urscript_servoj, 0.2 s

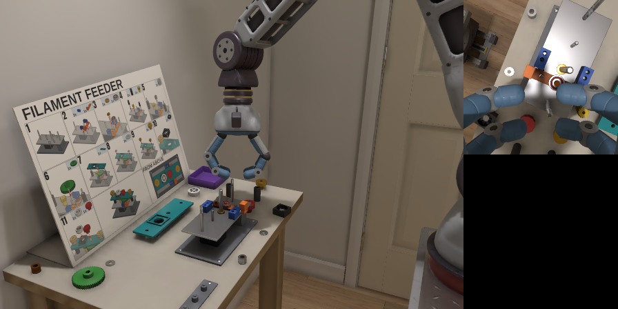R joints 5 21 115 17 52 -41, 747 18 111, -10 24 -97, 91 42 1, 27, tips 18 -21 131, 18 22 131, -18 21 131, -18 -21 131. Torso joints 383. Base. Camera 396 762 495, 41 -83 -37, -90 -44 -1
servoj([0.0864, 0.3668, 1.9994, 0.2903, 0.9153, -0.7151])
rq_move(201)
set_thumb([0.018, -0.021, 0.131])
set_index([0.018, 0.022, 0.131])
set_middle([-0.018, 0.021, 0.131])
set_ring([-0.018, -0.021, 0.131])
set_torso([0.383])
set_base([0.000, 0.000, 0.0000])

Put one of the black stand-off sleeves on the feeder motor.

servoj([0.2383, 0.4079, 2.0071, 0.4360, 0.9261, -0.7080])
rq_move(202)
set_thumb([0.018, -0.022, 0.131])
set_index([0.018, 0.021, 0.131])
set_base([0.000, 0.000, 0.0001])
